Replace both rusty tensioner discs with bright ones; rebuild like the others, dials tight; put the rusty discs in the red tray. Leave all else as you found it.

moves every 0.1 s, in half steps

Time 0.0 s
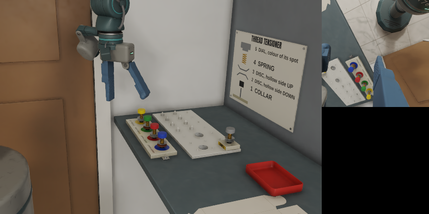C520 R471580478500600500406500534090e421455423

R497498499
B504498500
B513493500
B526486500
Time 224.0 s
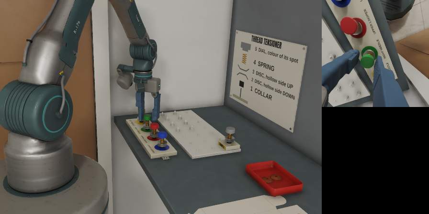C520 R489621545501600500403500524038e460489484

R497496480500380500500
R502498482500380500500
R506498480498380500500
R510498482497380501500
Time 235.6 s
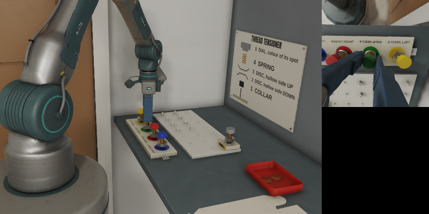C520 R494622548500600501504499600028e462490485

R512496493498618500500
R510496489498618501500
R507496487497618499500
R504496486497618500500
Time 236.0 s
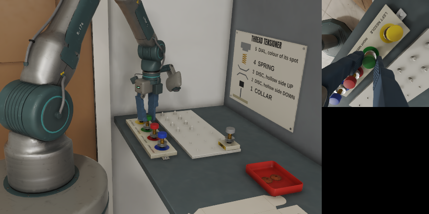C520 R496622546500600501579499561028e463490485

R502496484497618500500
R500496487498608499500
R497496487500590500500
R496496492500562500500
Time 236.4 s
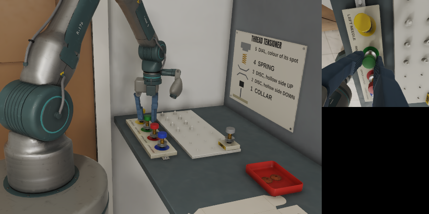C520 R497622543501600501599500487028e463490484

R495496495498528500500
hold
hold
R498496499500500500510
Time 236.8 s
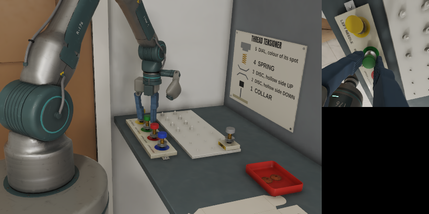C520 R497622543501600500597500474028e463489484

hold
hold
hold
hold
R499496498
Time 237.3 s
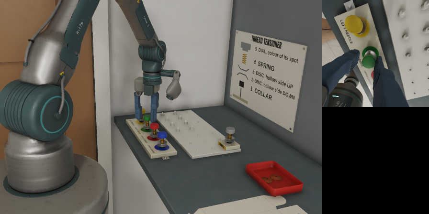C520 R497622543501600500596500474038e463489483

R504496499500490500500
R505498505500448500500
R501498514500404500500
R496498517500384500500
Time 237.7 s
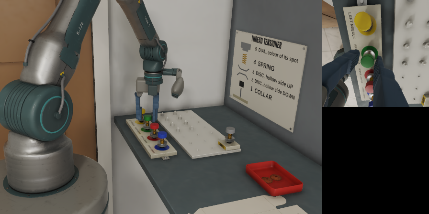C520 R498622544500600500599500510038e464490484

R492498515500380500500
R489498513500380500500
R485496512502380501500
R483496509501380501500
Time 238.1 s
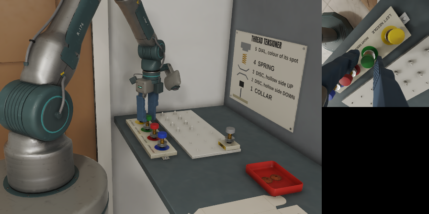C520 R496622548500600500554500584038e463491486

R482498505500380500500
R478498499500380500500
R479498496500380500500
R483496492500380502500
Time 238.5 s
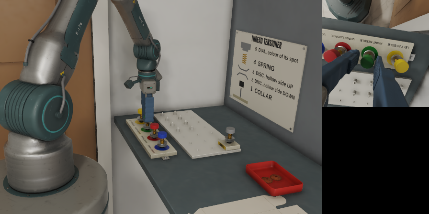C520 R492622548501600500468500595038e461490486

R483498488499380502500
R486498484502380501500
R490498482501380501500
R494498480500380500500
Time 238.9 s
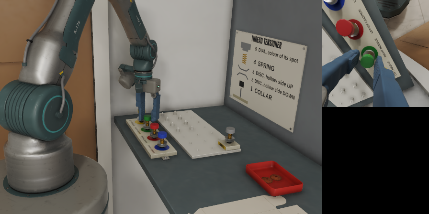C520 R489622545500600501406500534038e460489484

R497498480500380500500
R501498480498380500500
R506498481498380500500
R510498484500380500500
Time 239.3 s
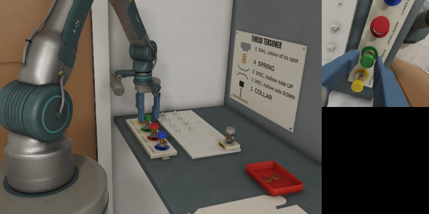C520 R489622542501600500415501448038e460488482

R511496486499380502500
R514496489499380501500
R517498494500380500500
R518498496500380500500
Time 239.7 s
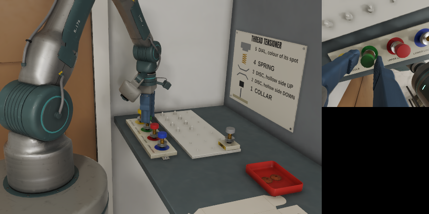C520 R493622540500600500487500401038e461487481

R518498500500380500500
R516498505500380500500
R514498509501388498500
R505498508501430498500
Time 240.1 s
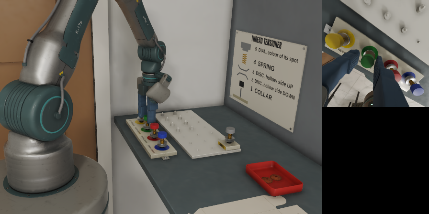C520 R496622541500600500568500427038e463489482

R496496507
R493496504500496500500
hold
hold
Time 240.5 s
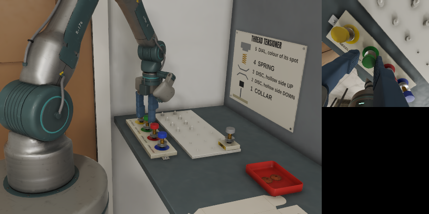C520 R496622541500600500576500435038e463489483

R497498500500502500462
hold
hold
hold
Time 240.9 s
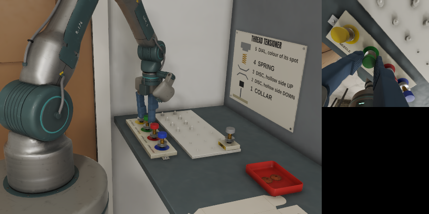C520 R496622542500600500576500435028e463489483

R497498500502506499500
R495498497502530499500
R492498494500560500500
R489498495500590500500
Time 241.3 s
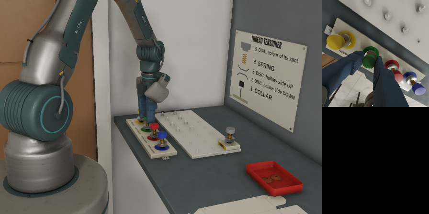C520 R495622541500600500552500415028e463489482

R486498495500608500500
R484498497500616500500
R484498500500618500500
R486498504500618500500
